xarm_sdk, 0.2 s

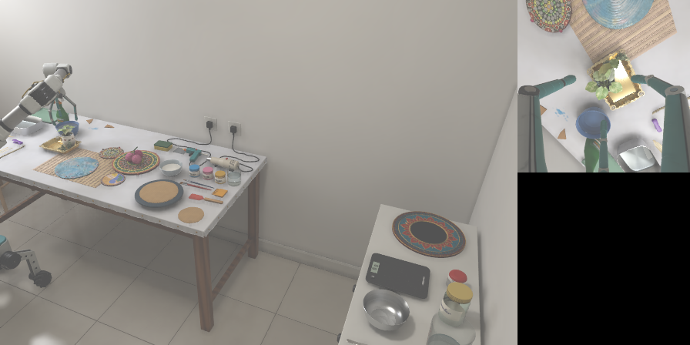R 644 -181 132, 0 0 -100, -51 86 0, 122, tips 0 -68 200, 58 33 199, -58 33 199. Base. Camera -948 -2111 1160, 78 34 -52, 41 -91 1
arm.set_servo_cartesian([643.9, -180.7, 131.5, -179.9, 0.2, -149.6])
arm.set_gripper_position(594)
arm.move_thumb(0.0, -67.9, 199.5)
arm.move_index(58.4, 33.2, 199.2)
arm.move_middle(-58.4, 33.5, 199.3)
base.move(0.0, 0.0, 0.0)

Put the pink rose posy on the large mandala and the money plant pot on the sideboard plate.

arm.set_servo_cartesian([644.6, -180.9, 126.2, -179.9, 0.2, -149.6])
arm.set_gripper_position(558)
arm.move_thumb(0.0, -62.9, 199.5)
arm.move_index(53.4, 31.2, 199.2)
arm.move_middle(-53.4, 30.5, 199.3)
